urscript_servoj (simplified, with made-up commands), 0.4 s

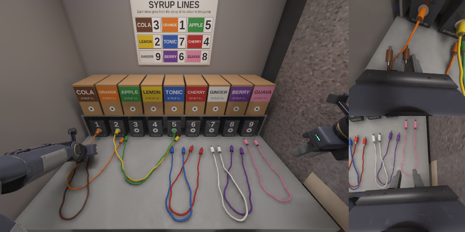R joints -22 -20 -20 87 -26 86 -6, 341 -386 218, 42 0 -91, 0 -100 0, 30. L joints -15 13 -40 105 -12 12 0, 536 426 16, 68 22 -70, 31 -95 0, 24. Torso joints 337. Base. Head 0 31. Camera 61 0 514, 86 0 -52, 0 -100 0
right: servoj([-0.3867, -0.3414, -0.3448, 1.5161, -0.4489, 1.4937, -0.1113])
right: rq_move(185)
left: servoj([-0.2586, 0.2340, -0.6986, 1.8318, -0.2029, 0.2014, -0.0002])
left: rq_move(200)
set_torso([0.337])
set_base([0.000, 0.000, 0.0000])
set_head([0.0008, 0.5416])

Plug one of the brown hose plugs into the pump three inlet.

left: servoj([-0.2602, 0.2332, -0.6998, 1.8315, -0.2041, 0.2036, 0.0006])
left: rq_move(255)
set_head([-0.0004, 0.5437])
